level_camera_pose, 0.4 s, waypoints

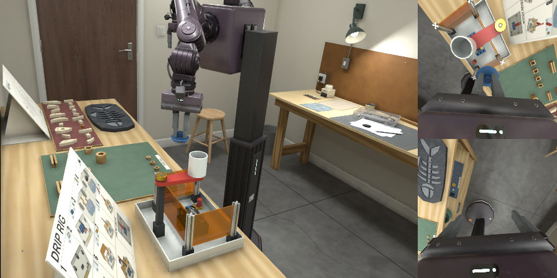R -162 262 1954, 0 100 0, 58 0 82, 110. L -55 369 904, -1 100 -1, -99 -1 11, 16. Base. Camera 655, 3 39 92, 100 -8 0
R459565738500600500558500582110 L486592476499600499401499511016 B500500500

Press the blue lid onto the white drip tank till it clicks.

R460565738 L499589461498600498401499511000
